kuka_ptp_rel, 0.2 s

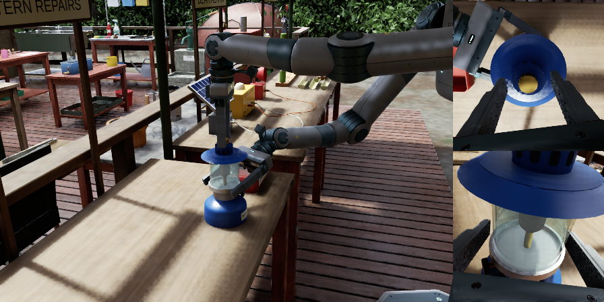R joints 30 8 -32 76 -138 30 -22, 799 32 914, 72 61 -34, 64 -77 0, 114. L joints 85 0 -79 40 -103 93 -152, 785 21 1057, 0 0 -100, 19 98 0, 67. Torso joints 827. Base. Camera 807 1144 1442, -2 -94 -35, -100 3 -2

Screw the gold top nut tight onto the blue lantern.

R: PTP_REL {A1 -2.66, A2 1.82, A3 1.52, A4 6.16, A5 -1.88, A6 2.95, A7 2.22}
R: GRIP(122.1)
L: PTP_REL {A1 0.79, A2 2.69, A3 1.27, A4 5.50, A5 0.02, A6 0.94, A7 2.58}
L: GRIP(95.7)
SET_torso({t1 -1.1})
